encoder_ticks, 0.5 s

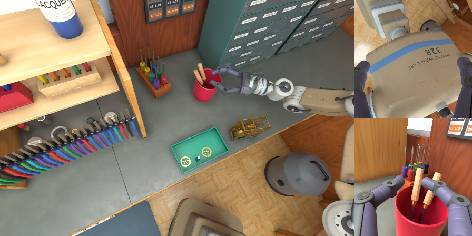R joints 40 104 -101 86 63 19 -169, 378 -638 151, 99 15 -4, 15 -99 6, 24, tips 0 -21 147, 0 20 147. L joints 155 17 -131 92 13 86 -39, 252 69 342, -39 -33 -86, -4 -93 37, 126, tips 0 75 146, 0 -74 147. Torso joints 584. Camera 413 -217 664, 7 -39 -92, -94 -34 8
2501,3232,904,3027,2761,2269,123,24,0,-21,147,0,20,147,3817,2247,561,3092,2193,3032,1605,126,0,75,146,0,-74,147,584

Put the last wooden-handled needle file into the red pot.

2493,3318,901,3068,2787,2301,159,24,0,-21,147,0,20,147,3816,2246,561,3091,2193,3032,1604,126,0,75,146,0,-74,147,584
